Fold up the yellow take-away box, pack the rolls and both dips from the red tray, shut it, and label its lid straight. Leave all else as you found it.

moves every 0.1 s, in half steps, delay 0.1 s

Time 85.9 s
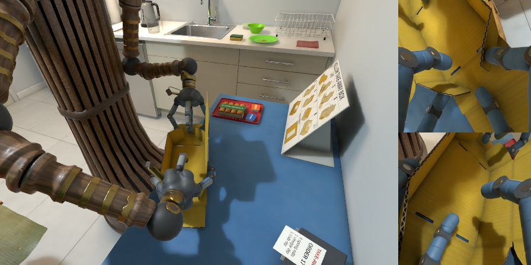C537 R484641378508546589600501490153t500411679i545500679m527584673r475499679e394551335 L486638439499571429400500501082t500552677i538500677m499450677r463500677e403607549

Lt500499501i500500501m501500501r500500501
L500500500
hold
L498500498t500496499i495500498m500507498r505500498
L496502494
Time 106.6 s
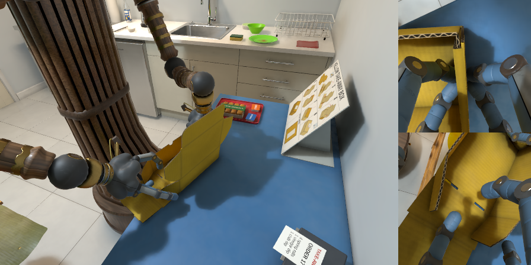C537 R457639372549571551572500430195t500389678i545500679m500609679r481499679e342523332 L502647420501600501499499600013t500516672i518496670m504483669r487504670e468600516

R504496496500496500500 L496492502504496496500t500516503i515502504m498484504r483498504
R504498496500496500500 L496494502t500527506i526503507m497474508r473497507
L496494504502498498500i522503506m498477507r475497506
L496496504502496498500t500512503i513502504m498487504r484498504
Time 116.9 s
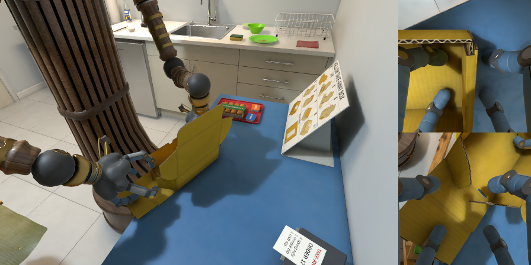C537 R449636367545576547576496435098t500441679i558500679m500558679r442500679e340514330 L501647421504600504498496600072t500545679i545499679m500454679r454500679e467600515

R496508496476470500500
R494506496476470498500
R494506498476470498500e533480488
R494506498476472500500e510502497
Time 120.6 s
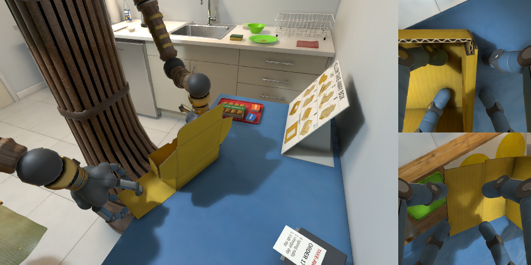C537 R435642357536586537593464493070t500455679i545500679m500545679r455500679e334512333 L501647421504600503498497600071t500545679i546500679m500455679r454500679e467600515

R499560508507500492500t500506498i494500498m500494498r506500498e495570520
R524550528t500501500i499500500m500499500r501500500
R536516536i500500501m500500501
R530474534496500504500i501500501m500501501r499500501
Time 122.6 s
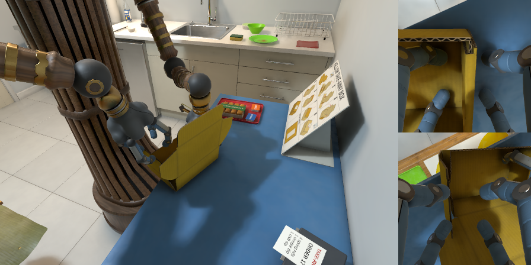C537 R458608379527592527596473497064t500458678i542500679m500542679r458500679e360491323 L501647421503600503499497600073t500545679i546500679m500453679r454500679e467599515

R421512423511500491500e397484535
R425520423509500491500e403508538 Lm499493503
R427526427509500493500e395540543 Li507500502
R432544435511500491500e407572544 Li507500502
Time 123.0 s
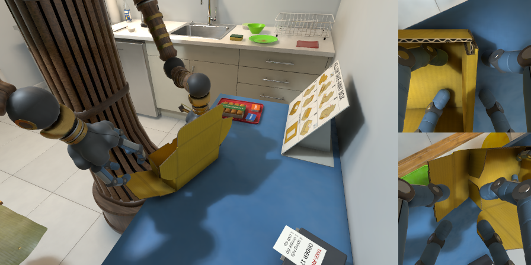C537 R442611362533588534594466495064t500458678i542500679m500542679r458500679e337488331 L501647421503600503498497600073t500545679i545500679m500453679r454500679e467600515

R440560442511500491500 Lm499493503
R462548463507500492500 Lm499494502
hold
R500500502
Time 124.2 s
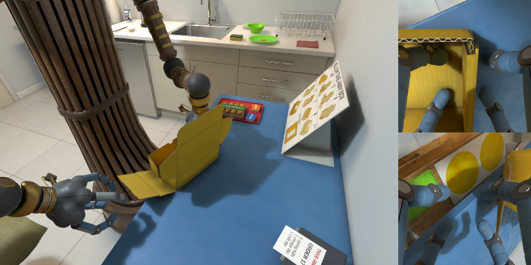C537 R430640350546575548588453488064t500458678i542500679m500542679r458500679e318522344 L501647420504600503499497600072t500545679i546501679m500453679r454500679e467600515

R545488549519500481500e510538507 Li507499502
R541464547517500483500e504520504
R543456547513500485500e502514504
R545462549513500487500e506524506 Li507498502
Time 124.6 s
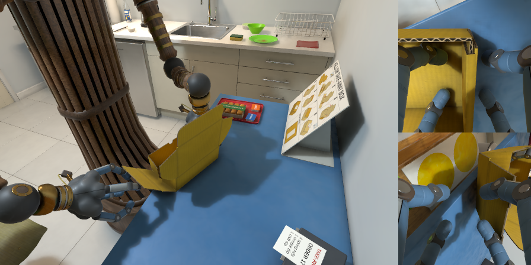C537 R440636360556561557581444481064t500458678i542500679m500542679r458500679e321532346 L501647420504600503499497600073t500545679i546501679m500453679r454500679e467600515

R549470553511500491500e512524503 Lm498496502
R551480553506500494500e518518495
R552490556502500496500e527514488
R551500553e533514484
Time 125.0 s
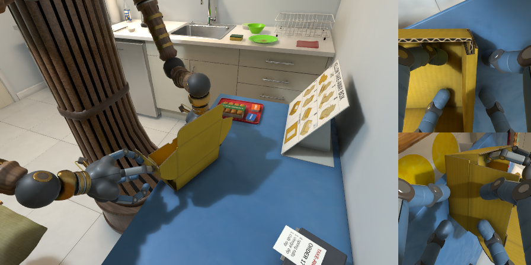C537 R451630371559554561577441478064t500458678i542500679m500542679r458500679e323536346 L501647421504600503499497600073t500545679i546500679m500453679r454500679e467600515

R543506547496500504500e542496473 Lm498497501
R536510538489500509500e555468455
R526508530481500517500e576426435
R519508523476500525500m501502501e601398424 Li507498502
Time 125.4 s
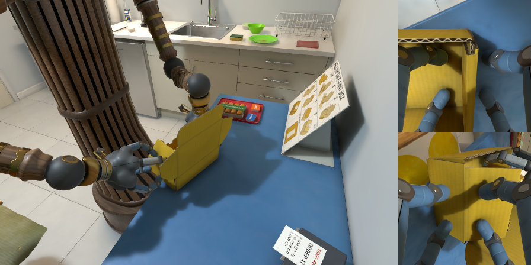C537 R460632381555562556581444482063t500458678i541500678m499541678r458500679e337529336 L501647420504600503499497600073t500545679i546501679m500453679r454500679e467600515

R515504517476500525500e613392431
R511502513479500521500e620400446
R507502509481500519500m500502501e633398457 Li507497502
R504502506483500515500e630406470 Lm498498502
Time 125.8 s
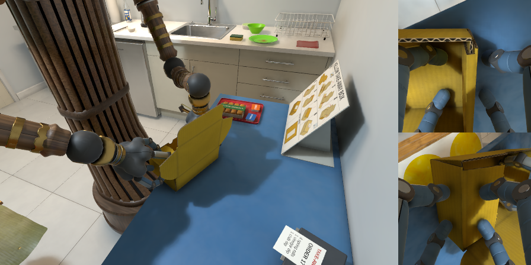C537 R462634383546576547588454488064t500458678i541500679m501542679r458500679e355512325 L501647421504600503499497600073t500545679i546500678m500453679r454500679e467600515

R504502506485500513500i501500501e609428483
R503500508487500513500
R504502506487500511500m499500500e518502497
R502504504487500511500m499499500
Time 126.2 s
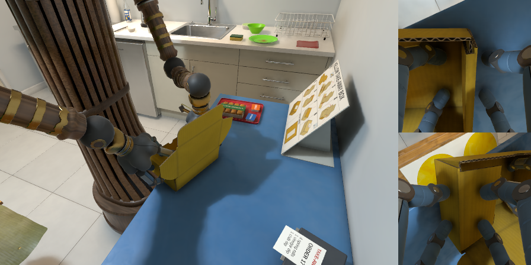C537 R463634384538584539592462493065t500458678i542501679m501543679r458500679e376497321 L501647420504600503499497600072t500545679i547500679m500453679r454500679e467599515

R504506504483500517500i501499500e494542502
R508508507476502523500i501498500 Li505498502m498499501
R507512509472502526500
R507514509470500528500 Li504499503
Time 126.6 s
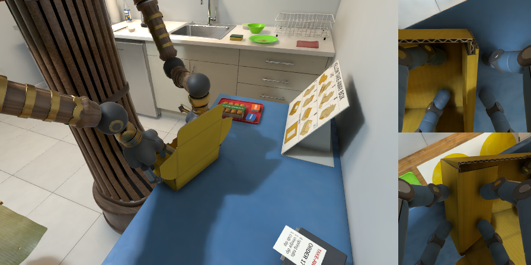C537 R464636384526593527596474497064t500458678i543500679m500542679r458500679e377504321 L501647420504600503499497600072t500545679i547499679m499454679r454500679e467599515

R507516509470500528500i500499500m499499499
R505522508472502528500i499499500 Li503500502
R504528506476502525500 L500514504504498496500i503500502
R502536504481500519500m499500500e585526518
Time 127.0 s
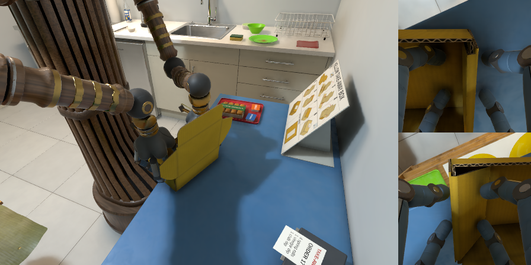C537 R465641385505600505600495500063t500458678i543500679m500541678r458500679e401509323 L501647420503600503498497600072t500545679i547499679m500453679r454500679e467599515

R500528504487500511500i499499500e557520514 Lm499499501
R500512502e528508508 Li502500502
Ri498500500e508500503 Li502501502m499500501
Rm499500501
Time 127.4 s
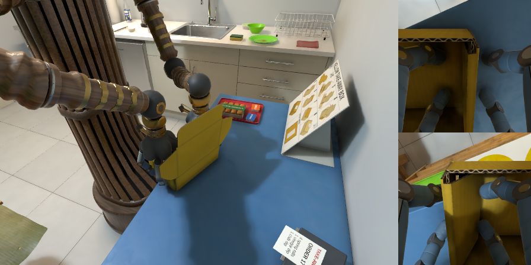C537 R465645385500600500600500501064t500458678i543499679m500542678r458500679e408511325 L501647420503600503498497600072t500545679i547499679m500454679r454500679e467600515

Rm499501501r502500500 Li500501501m499501501r501500500
Rt500504501i499500500r505500500 L500504506t500496500i494501500m500506500r505500500
R500500500m500501500r505500500 L500490506m501506500r505500500
Rt500505500r506500500 L500488504t500496500i493501499m501507499r505500500
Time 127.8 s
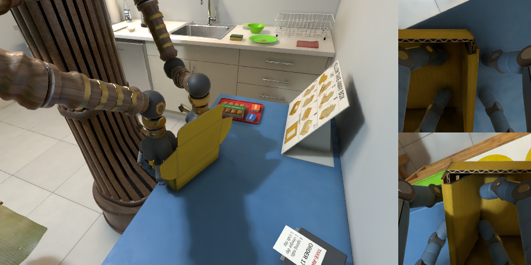C537 R465645385500600500600500501062t500460679i542500679m500542679r460500679e408511325 L501647421504600504498496600067t500543679i545500680m499456679r457500679e467600515

R498498500t500506498i489500497m500490497r509500497 L500492502500502500500t500496501i494500500m500506500r505500500
R496498500t500515493i476500490m500476491r521500490 L498498502498502502500t500496501i494500500m500505500r505500500
Rt500522488i465500482m500465483r531500482 L500500504496500504500t500495500i495500500m500505500r505500500
R498498502t500519490i473499486r527501485 L500500504496500504500t500494500i494500500m500506500r505500500
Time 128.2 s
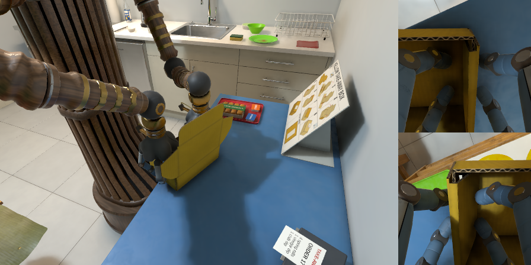C537 R464645384500600500600500500037t500472675i528501674m501528674r474500674e407511325 L501646421503600503499497600055t500538679i537500679m500463679r462500679e467600515

R498500500t500514493i482497491m498482491r521502489 L502502504496502502500t500494500i494500500m500506500r505500500
R496500500t500509497i489496496m496490496r515503493 L502502504496502502500t500497500i494500500m500506500r506500500
Ri491496497m496493498r513504494 L500502504496500504500t500501500i494500500m500506500r500500499
R498498502i491495496m496492497 Li494500500m500506500r498500500
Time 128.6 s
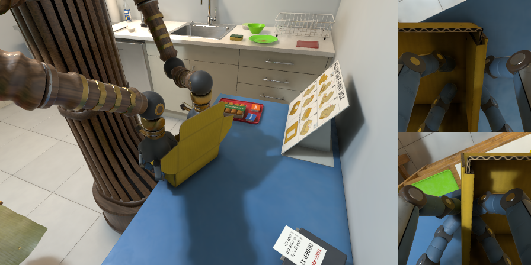C537 R464645384500600500600500500013t500483671i515502669m502515669r485497670e407511325 L501646421501600500500500600043t500533679i530500679m500470679r468500679e466600517

R498498500t500507496r513505492 Lt500501500i494500500m500506500
R496498500i491494495 Li494500499m500506499
Rm495492495r514505491 Li494500499m500506499
R496498500i491493495 Li494500500m500506500
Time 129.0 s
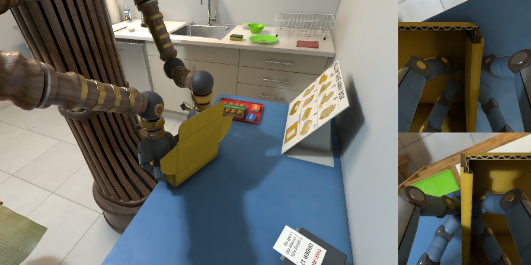C537 R464645383500600500600500500012t500483671i515501670m502515670r485497670e407511324 L501646421500600500499500600037t500534679i523500679m500477679r466500679e466600517

Li495500500m500505500
Ri492492495m494493496r514506491e496506500 Li495500500m500505500
R498498500t500508495e486514499 Li494500500m500506500
R496498500e478520499 Li494500500m500505500
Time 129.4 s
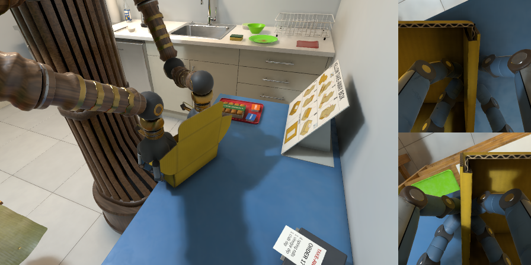C537 R463645383500600500600500501012t500483671i515501670m502515670r485497670e406511324 L501646421500600500499500600031t500534679i517500679m500484679r466500679e466600517

R496500500500500500500i492491495e478522499 Li494500500m500506500
Rm493493496e490518501 Lt500492497i490500494m500510494r510500496
Ri492490495r514507490 Lt500483492i478500485m500522485r523500489
Lt500477488i468500475m500532475r533500482
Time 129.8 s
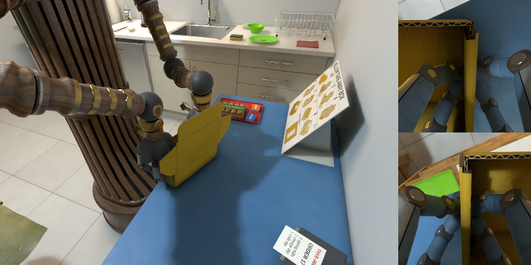C537 R463645383500600500600500501012t500483671i516501670m502515670r486497670e402515324 L501646421500600500499500600016t500526676i510501677m499490677r474501676e466600517

Rm492493496 Lt500482490i469499476m501531476r527499484
Ri492489495 Lt500484491r522496486
Rr515507490 Lr520494488
Rt500509494i492488495m491493496 Li471499477m501529477
hold
Ri493487495
R496502502m491494496r515508489 Li471500477m502530477r520493488
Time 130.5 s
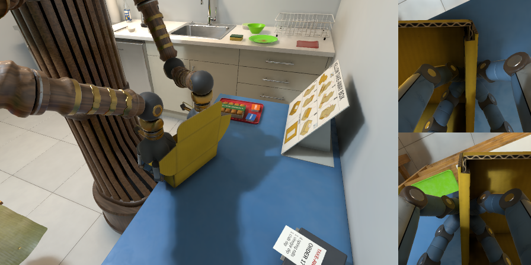C537 R463645383500600500600500501012t500483671i516501670m502515670r486497670e401515324 L501646421500600500500500600013t500524675i509501676m499491677r479503674e466600517

R496508502m490494496
R498510502i493486495 Lr519492488
R498510500i493486496
R498510500i493485496 Lr519491488
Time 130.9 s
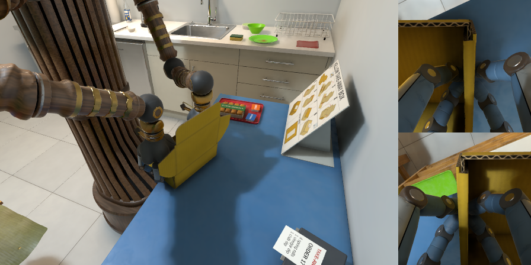C537 R463647383500600500600500501013t500483671i516501670m502515670r486497670e401516324 L501646421500600500499500600013t500523675i509501677m499491677r479503674e466600517

R496512500t500510494m489494497
R496514500m489495497r516509489
Rt500506496i487499492m498489493r513503492 Lm503530477r519490489
hold
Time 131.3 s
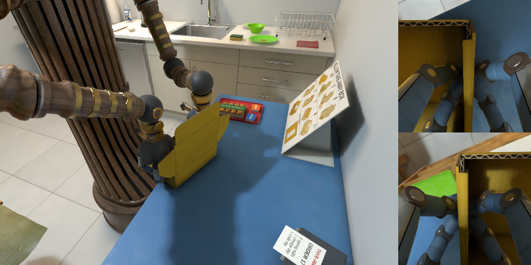C537 R463647383501600500600499501012t500483671i516501670m502515669r486497670e401517324 L501646421500600500499500600013t500523675i509500677m499491677r479503674e466600517

hold
R510508501 L510498503t501486492m503530476r519489489
R524504500498498502500m496490494 L522498503500498500500
R542502497500496500500r511504493 L538498504500496500500
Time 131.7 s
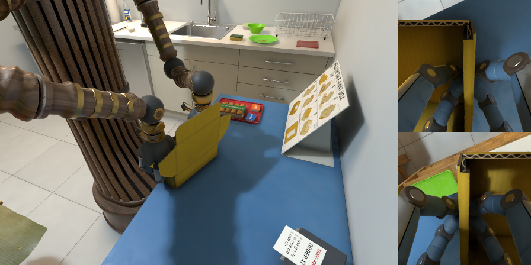C537 R464648383500600500600500501011t500484670i515502670m504514668r487496669e402517324 L502647421500600500499500600013t500523675i509500677m500491677r479503674e467600517

R559500494500494500500i488496492m495490494 L552498503500494500500t501486492i470501476r518488489
R571498493498492500500 L560496504500492500500
R575496493498492500500r511505493e563494516 L564496504500492500500
R571494495500492500500e557492516 L560498506500494500500
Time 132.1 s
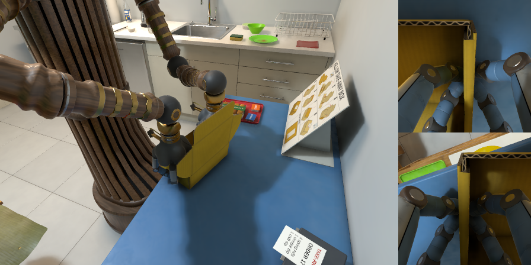C537 R478648381500600500600500506011t500484670i515502670m504514669r487496669e411517326 L514647421500600500494500600013t500523675i510500677m500490677r479502674e471598515

R562494496500494500500i488495492e547498515 L554496506500494500500t501489494i472502479m503528478r514487491
R546494497498496498500 L540496505500494498500t501492495i475502482m504525481r511486493
R530492498498496498500m494490494 L526498504t501490495i474502481m504527480r513486493
R514494501 L512498503t501488493i471502477m503533474r516487490
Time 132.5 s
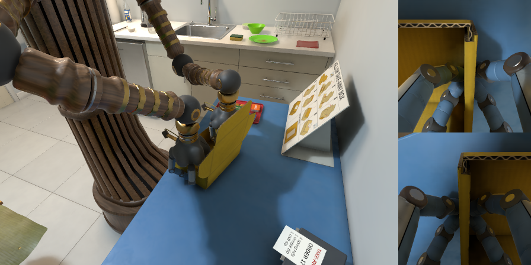C537 R490647380500600500599500510011t500484670i515502670m504514669r487497669e421516329 L524647422500600500489500599014t500523675i510500677m500490677r479502674e477595513

Ri488494492 Lt501487493i470502476m503534472r518487489
Rr511506493 Lt501487493m504532474r518486489
Lt501487493m504531475
Lt501488493r517486489
Lt501488493
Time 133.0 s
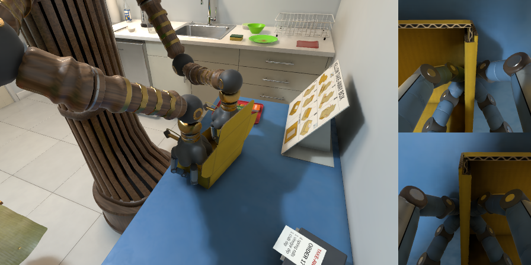C537 R491646380500600500599500511011t500484670i515502670m503514669r487497669e422516330 L525646422500600500489500599013t500523675i509500676m500490677r479502674e478595513

Rt500503499i494497496m497495497r506503497 L498500502t500494497i483501489m502517489r509496496
R498500500t500501500i499500500m500499500r501500500 L498502502t500499500i499500500m500501500r501500500
R498502500t500499500i501500500m500501500r499500500 Lt500501500i501500500m500499500r499500500
R500504502t500498500i501500500m500501500r498500500 L500502504t500501499i501500499m500499499r498499499
Rt500498500i502499500m499502500r498500500 L500502504t500502500i501501499m500499499r498499500
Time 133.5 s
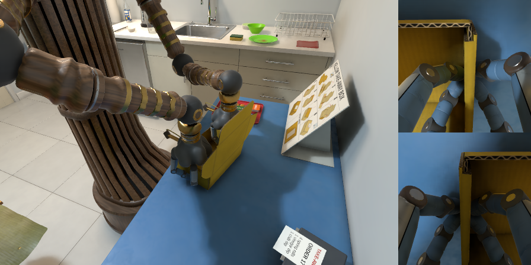C537 R491647379500600500599500511014t500482671i517503670m504516670r486496670e422516330 L525647422500600500490500599017t500525676i512500678m500488678r478503675e478595513

Rt500497500i502499500m499503500r497501500 Lt500502500i502501499m500498499r497499500
R496492506t500485504i515498505m498516505r483502505 L498494506t500512502i514501501m500486501r487498503
R493482510t500482506i523497507m496524508r479503507 L493482512500498500500t500518503i530500501m500471501r480498504
R493462514500498500500t500485505i521498506m497520507r481502506 L489464515t500516502i529500501m500472501r483498503
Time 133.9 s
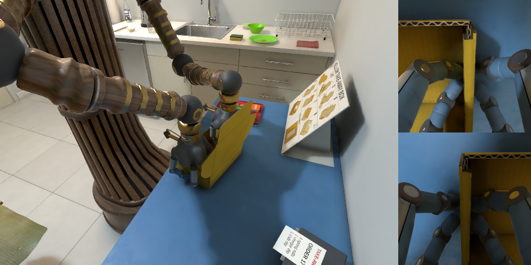C537 R491646380500600500599500511034t500472674i526502673m503525672r476497673e422517330 L525647422500600500489500599034t500533677i520500677m500480677r469501676e478595514

R495442514t500491503i511499503m498511504r488502504e500458494 L489446515500498500500t500508501i517500501m500483501
R495432510t500495502i504500502r493501502 L493434512t500501501i505500501m500494501r498500501
R496430506m500502501 L498430506t500498501r501500501
R496434502r498500501 L500434504t500497500e544478499
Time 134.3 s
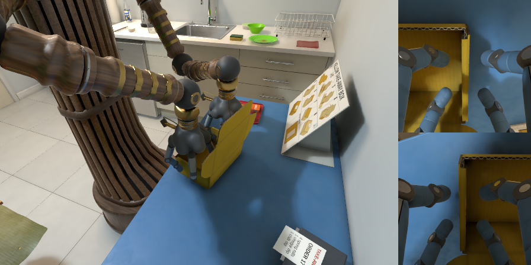C537 R490634382500600500599500512062t500459678i542500678m500541678r460500678e421509328 L523634425501600500488500599067t500544679i542500679m500458678r457500679e478595514

R483452485 L513450521e560476526
R470474466 L527472544e557480544
R474490474t500499500r499500500 L522488535e536486532
R487496491 L507496516
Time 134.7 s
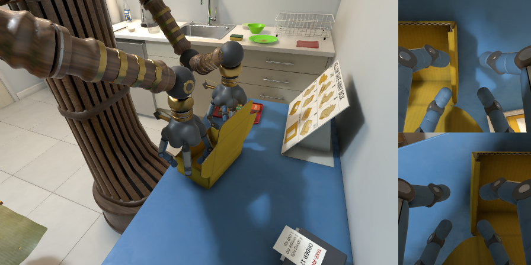C537 R486625377500600500599500512063t500459679i542500679m500541678r459500679e415501326 L527625430501600500488500599065t500542679i542500679m500458679r458500679e487591519

L500500504
R500500502
hold
hold
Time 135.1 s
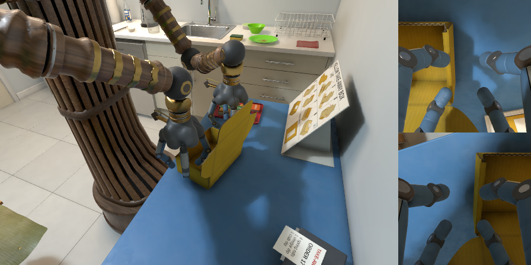C537 R485625377500600500599500512064t500458679i542500679m500541678r458500679e413500325 L527625430500600500488500599065t500542679i542500679m500458679r458500679e489591521

hold
hold
hold
R498508502 L502508502
R498520502500502500500 L502518500500502500500
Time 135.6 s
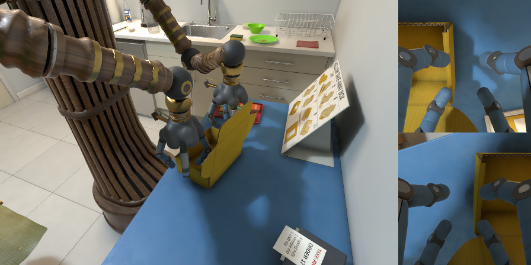C537 R485626377500600500599500512064t500458679i542500679m500541678r458500679e413500325 L527626430500600500488500599064t500542679i542500679m500458679r458500679e489591521

R498520504 L502520500
R498514502 L500516502
R498512502 L498514504
R498514502 L498516504
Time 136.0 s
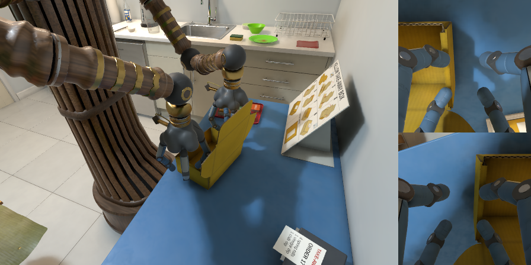C537 R485629377500600500599500511064t500458679i541500678m500541678r458500679e413504326 L528629430500600500489500599064t500542679i541500678m500458678r458500679e488591521

R498514500i501500501m500501501e514506505 L500516502500500500500
R498510498e510500503 L500512502i501500501
R498488498i502500502 L500496504
R498462500i502500502m501502502 L500474506i502499502m501500502e518490497
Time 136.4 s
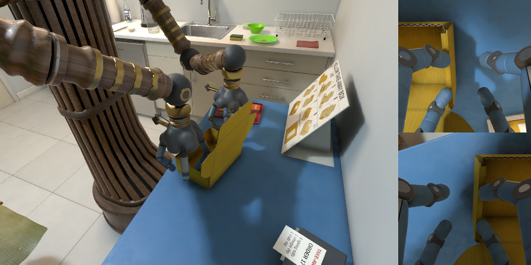C537 R485630377501600501599499511064t500458679i541500678m499541678r458500679e413503326 L528629430499600499489501599064t500542679i541500678m499458678r458500679e488591521

R498428502m501500500 L497446510e549472513
R496404502500500500500 L497428520i499500500m500501500e580450533
R490396497504500496500i499500499 L496434526i499500499e584442540
R485396491511500493500 L494448526m500500499e568448535
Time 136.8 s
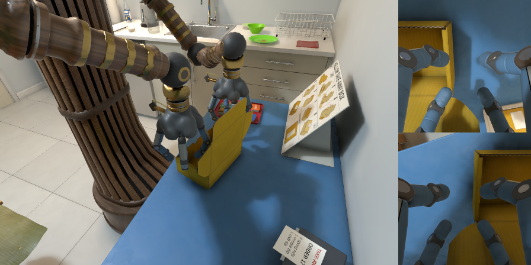C537 R485614376501600501599499511065t500458679i543500680m500542679r458500679e411493325 L528618432501600500489500599064t500542679i542500679m500458679r458500679e497586525

R481396485515500491500 L495468516e539468517
R479398481515500489500 Le516486503
R479398481517500487500
R481400481517500487500
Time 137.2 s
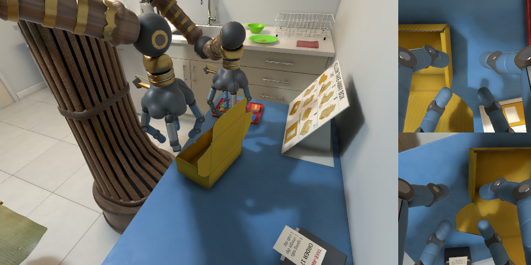C537 R481591373509599510599490510064t500458679i542500679m500542679r458500679e393480323 L527613435500600500489500599064t500542679i542500679m500458679r458500679e505580530

R483410485515500491500e422476505
R487428489511500493500e441482506
R492458495506500494500e468494504
hold
